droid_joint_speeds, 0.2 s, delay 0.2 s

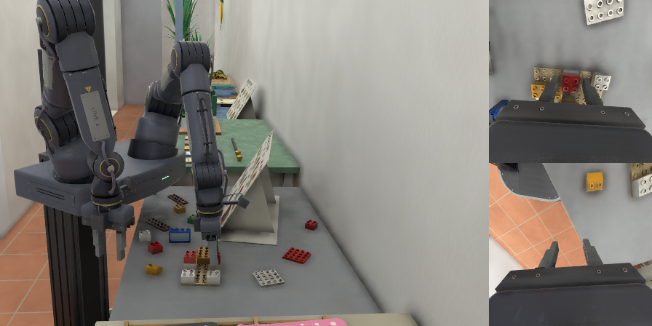R joints 11 35 -13 136 -81 11 -45, 285 -278 97, 0 0 -100, 97 23 0, 46. L joints -43 75 -16 87 -12 29 79, 443 -67 43, 8 5 -99, 52 -86 0, 46. Torso joints 588. Base. Camera 1013 -968 619, -46 84 -29, 87 49 4

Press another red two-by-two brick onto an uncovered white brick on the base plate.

[0.00, 0.00, 0.00, 0.00, 0.00, 0.00, 0.00, 0.58, 0.02, -0.22, 0.00, 0.03, -0.01, 0.16, -0.08, 0.58, 0.000, 0.000, 0.000, 0.00]
